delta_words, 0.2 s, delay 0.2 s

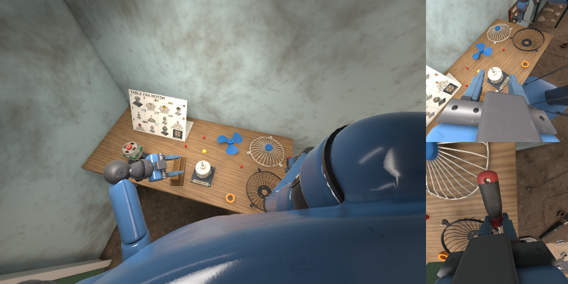R 450 855 343, -3 100 5, 97 4 -23, 25. L -146 596 266, 68 62 39, 24 31 -92, 54. Base. Camera 1752, 0 84 54, 100 0 0

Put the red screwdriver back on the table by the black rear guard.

R right 29 down 53 near 13 tipnear 1 cw 7 tipright 2 close 25 L right 0 B500500500
